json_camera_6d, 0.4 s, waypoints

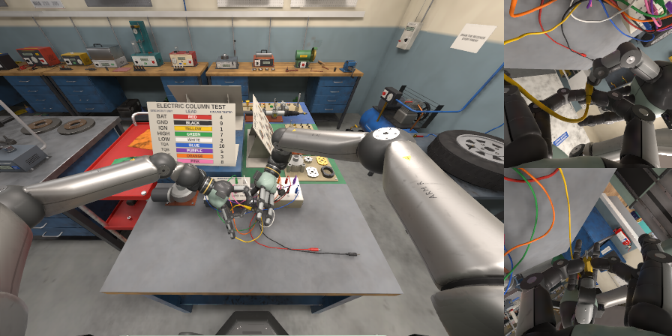R -5 149 594, -50 85 -15, 49 14 -86, 8, tips 0 -14 128, 23 78 145, 0 12 130, -23 85 142. L -13 141 588, 82 51 25, 49 -86 15, 6, tips 0 14 128, 23 -103 129, 0 -10 131, -23 -101 130. Base. Head 0 44. Camera 685, 0 -72 -70
{"right": {"position": [-0.005, 0.149, 0.594], "rotation": [0.713, 0.500, 0.492, 0.495, 0.139, -0.858], "gripper": 0.008, "thumb": [0.000, -0.014, 0.128], "index": [0.023, 0.078, 0.145], "middle": [0.000, 0.012, 0.130], "ring": [-0.023, 0.085, 0.142]}, "left": {"position": [-0.013, 0.141, 0.588], "rotation": [-0.289, 0.000, 0.957, 0.486, -0.861, 0.147], "gripper": 0.006, "thumb": [0.000, 0.014, 0.128], "index": [0.023, -0.103, 0.129], "middle": [0.000, -0.010, 0.131], "ring": [-0.023, -0.101, 0.130]}, "base": [0.000, 0.000, 0.000], "head": [-0.001, 0.768]}

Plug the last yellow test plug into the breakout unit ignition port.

{"right": {"position": [0.025, 0.149, 0.606], "rotation": [0.725, 0.492, 0.482, 0.479, 0.141, -0.866], "gripper": 0.020, "thumb": [0.000, -0.020, 0.129], "index": [0.023, 0.097, 0.134], "middle": [0.000, 0.018, 0.130], "ring": [-0.023, 0.098, 0.133]}, "left": {"position": [-0.015, 0.138, 0.590], "rotation": [-0.306, 0.011, 0.952, 0.477, -0.864, 0.163], "gripper": 0.000, "thumb": [0.000, -0.004, 0.116], "index": [0.023, -0.104, 0.128], "middle": [0.000, 0.017, 0.109], "ring": [-0.023, -0.105, 0.126]}, "base": [0.000, 0.000, 0.000], "head": [-0.003, 0.769]}
